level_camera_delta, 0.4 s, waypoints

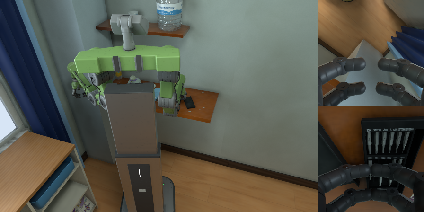R 126 1156 1600, 5 94 34, -99 1 15, 0, tips 18 -7 130, 18 7 130, -18 6 130, -18 -6 130. L -647 1023 1484, 0 100 1, -95 0 -31, 14, tips 18 15 131, 18 -14 130, -18 -14 130, -18 15 130. Base. Camera 2093, -3 61 79, 100 4 0

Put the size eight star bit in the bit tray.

R500500498501500501500t500498500i500501500m500501500r500499500 L500500500499501499501t500501498i500500500m500500500r500500500 B500500500
